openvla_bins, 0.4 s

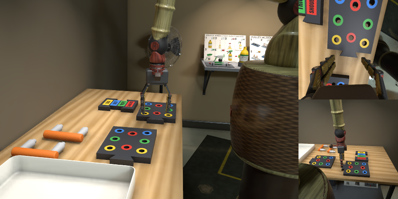R 27 44 1089, -3 95 31, 100 1 5, 91. Base. Camera 444, 3 -95 -31

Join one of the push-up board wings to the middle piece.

128 130 130 128 128 128 177 128 128 128
